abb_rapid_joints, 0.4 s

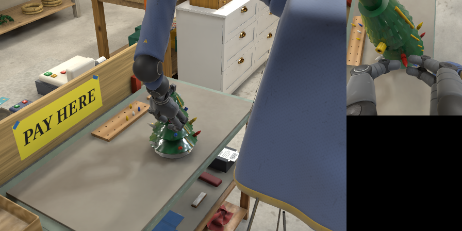R joints 108 10 -138 124 -73 -10 19, 590 -195 186, 16 -45 -88, -98 -2 -17, 13, tips 0 -19 159, 15 18 161, -15 15 159. Torso joints 863. Base. Camera -152 899 1070, 46 -70 -54, -85 -53 -3
MoveAbsJ [107.8,10.4,-137.7,124.2,-72.7,-9.7,18.7], vmax, fine, tool0;
g_MoveTo 13.1;
Set_thumb [0.0,-19.0,158.5];
Set_index [15.2,17.8,160.6];
Set_middle [-15.2,15.4,159.5];
Set_torso [863.1];
Set_base [0.0,0.0,0.0];

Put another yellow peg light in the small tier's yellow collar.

MoveAbsJ [108.9,9.5,-135.8,125.1,-73.5,-7.8,21.3], vmax, fine, tool0;
g_MoveTo 14.2;
Set_thumb [0.0,-18.8,158.5];
Set_middle [-15.2,17.3,160.4];
